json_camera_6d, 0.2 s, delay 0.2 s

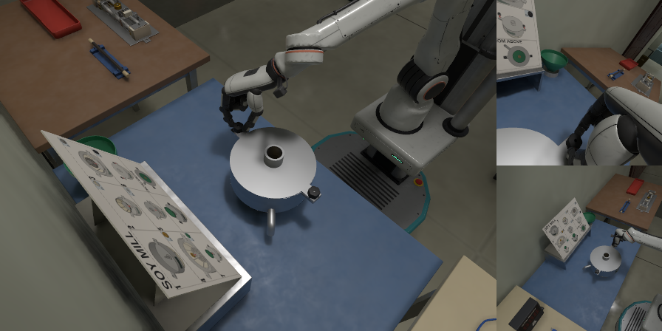R -27 -121 959, -10 69 72, -93 -33 18, 11, tips 21 44 176, 22 89 177, 9 64 88, -14 60 80, -31 60 72. Base. Camera 888, 4 -56 -83
{"arm": {"position": [-0.027, -0.121, 0.959], "rotation": [-0.358, 0.648, -0.672, -0.928, -0.326, 0.180], "gripper": 0.011, "thumb": [0.021, 0.044, 0.176], "index": [0.022, 0.089, 0.177], "middle": [0.009, 0.064, 0.088], "ring": [-0.014, 0.060, 0.080], "little": [-0.031, 0.060, 0.072]}, "base": [0.000, 0.000, 0.000]}

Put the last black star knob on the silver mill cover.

{"arm": {"position": [-0.028, -0.121, 0.961], "rotation": [-0.333, 0.658, -0.676, -0.938, -0.305, 0.165], "gripper": 0.000, "thumb": [0.022, 0.047, 0.175], "index": [0.022, 0.086, 0.176], "middle": [0.009, 0.064, 0.088], "ring": [-0.014, 0.060, 0.080], "little": [-0.030, 0.059, 0.073]}, "base": [0.000, 0.000, 0.000]}
